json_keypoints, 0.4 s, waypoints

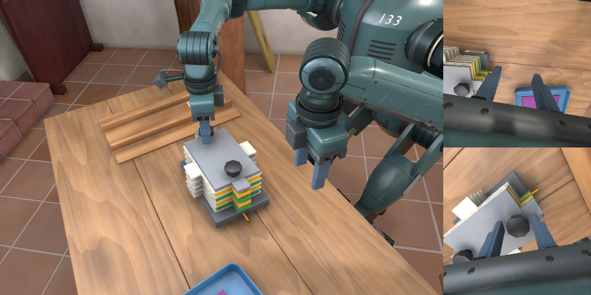R 556 -20 133, 1 -1 -100, -43 -90 1, 45. L 479 245 195, 0 0 -100, 18 98 0, 51. Base. Camera 800 568 671, -32 -66 -68, -87 48 -7
{"right": {"points": [554.5, -18.1, 253.1, 569.5, 9.4, 132.9, 541.8, -49.0, 133.4]}, "left": {"points": [479.2, 244.6, 315.5, 485.7, 279.6, 195.6, 472.8, 210.1, 195.4]}, "base": [0.0, 0.0, 0.000]}

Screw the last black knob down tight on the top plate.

{"right": {"points": [554.2, -19.0, 253.1, 541.1, 8.6, 132.7, 570.5, -49.0, 133.6]}, "left": {"points": [479.2, 244.6, 315.6, 485.7, 279.6, 195.7, 472.8, 210.0, 195.5]}}
